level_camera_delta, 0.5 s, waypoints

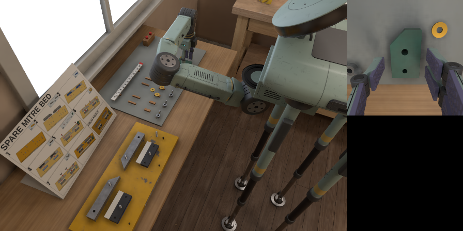R 70 957 1106, 0 100 0, 42 0 91, 56. Base. Camera 1007, 1 79 61, 100 -1 0

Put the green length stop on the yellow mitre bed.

R500515500500500500499 B500500500
